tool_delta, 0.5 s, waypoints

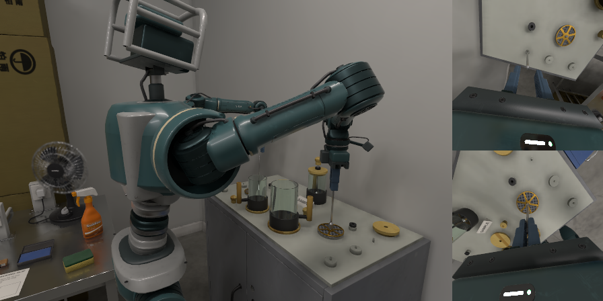R 330 311 784, 0 100 0, -15 0 -99, 5. L 153 305 1256, 0 100 0, -85 0 -53, 30. Base. Camera 487, -1 23 97, 100 2 0

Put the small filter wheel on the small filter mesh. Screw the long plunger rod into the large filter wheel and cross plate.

R500500503500499628496 L501500500 B500500500
